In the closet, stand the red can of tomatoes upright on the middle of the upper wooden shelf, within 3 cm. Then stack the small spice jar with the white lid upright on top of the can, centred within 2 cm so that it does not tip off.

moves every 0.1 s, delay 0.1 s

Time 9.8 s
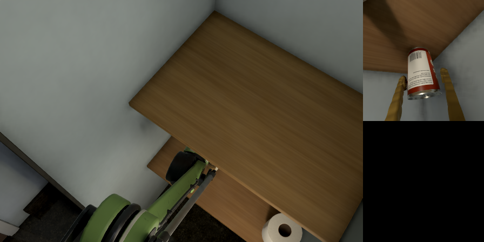C564 R515810400500571570400500500092e467667270

R500499500500500500460
R499499500500500499460
R499498500500500499460
R499498500500500500460
R499499500500500500490
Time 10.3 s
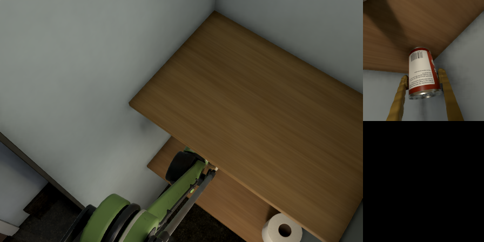C564 R515810400500571570400500500079e467667270

R499499499500500500490
R499499499500500500490
R499498500
R498492499
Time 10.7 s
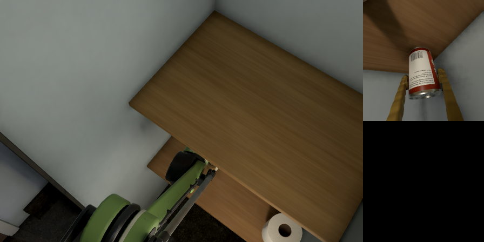C564 R515810400500571570400500500078e467667270

R497486496
R494480491
R491477488
R490480487
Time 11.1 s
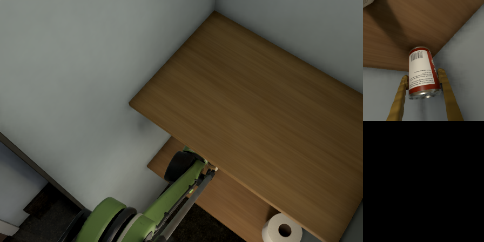C564 R513804397500571570400500500078e464661265

R492487490
R495494495
R498497498
hold
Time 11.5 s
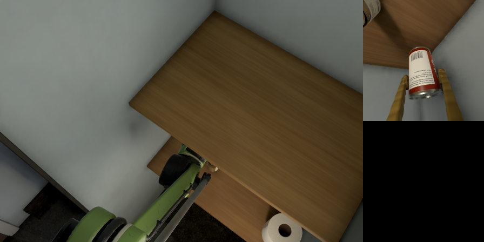C564 R511800394500571570400500500078e462658262

hold
R497493494
R494487486500501500500
R490479477
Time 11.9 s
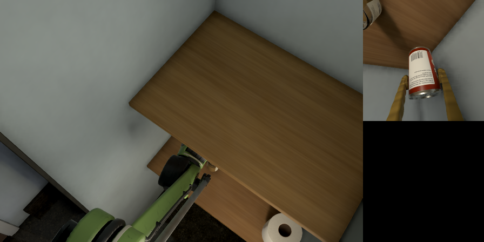C564 R510797391501571570400500501078e461656260

R488474472500502500500
R486468465500503500500
R485465462500503500500
R485463460500502500500
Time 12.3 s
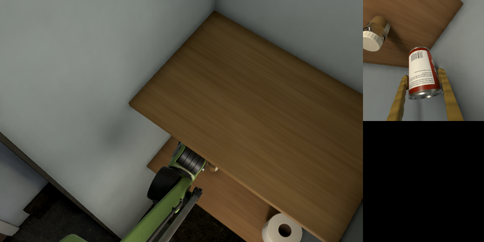C564 R504784376503571570400500504078e453644244

R485464461500502500500
R485463462500503500500
R486462463500503500500
R486461463501503500500
